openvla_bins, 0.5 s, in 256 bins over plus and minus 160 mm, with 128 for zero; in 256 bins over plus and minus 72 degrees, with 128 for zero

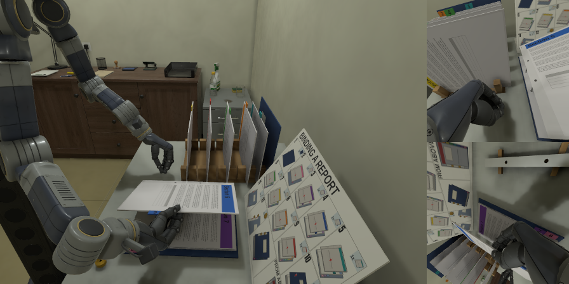R -89 170 601, 44 -47 76, 18 88 44, 0, tips 16 40 123, 21 55 124, 5 54 124, -12 53 121, -27 53 109. L -179 100 885, 4 100 9, -93 7 -35, 0, tips 15 -42 124, 22 -51 126, 4 -49 125, -12 -51 122, -28 -53 109. Base. Camera 561, 1 -88 -48

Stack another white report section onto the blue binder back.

129 135 132 126 129 128 0 128 128 128 128 128 128 128 128 128 128 128 128 128 128 128 128 128 128 128 128 128 1 128 128 128 128 128 128 128 128 128 128 128 128 128 128 128 128 128 128
